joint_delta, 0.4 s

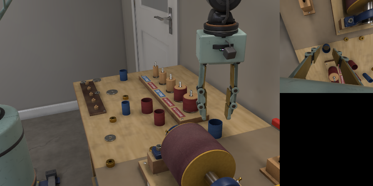R joints 112 38 98 0 44 -92, -264 -734 888, 1 0 -100, 34 94 0, 59. Torso joints 20. Base. Camera -930 -314 1300, 88 -24 -41, -29 -95 -6

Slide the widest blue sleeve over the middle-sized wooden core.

R499505504497490504500 B500500500
